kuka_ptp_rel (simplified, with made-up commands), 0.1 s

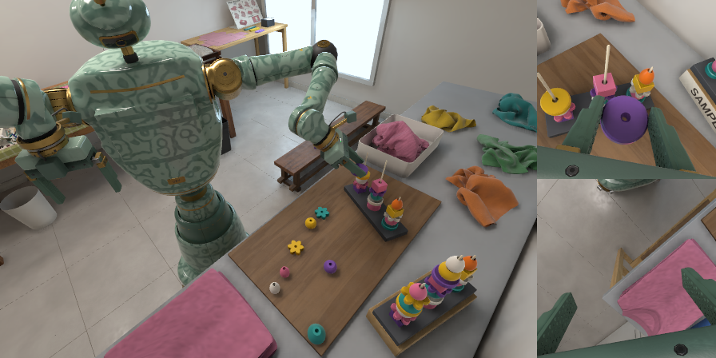R joints 126 32 -97 110 -98 110 -139, 398 -106 369, 0 0 -100, 0 100 0, 110. L joints 46 97 -53 129 75 -109 -36, 371 560 237, 28 68 -68, 93 -37 1, 46. Torso joints 346. Base. Camera 867 227 733, -72 10 -68, 22 97 -9

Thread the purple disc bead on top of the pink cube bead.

R: PTP_REL {A1 0.07, A2 -0.01, A3 0.02, A4 -0.04, A5 0.03, A6 0.06, A7 -0.04}
L: PTP_REL {A1 2.75, A2 1.71, A3 -1.64, A4 -0.99, A5 0.82, A6 1.34, A7 -2.13}
L: GRIP(35.4)
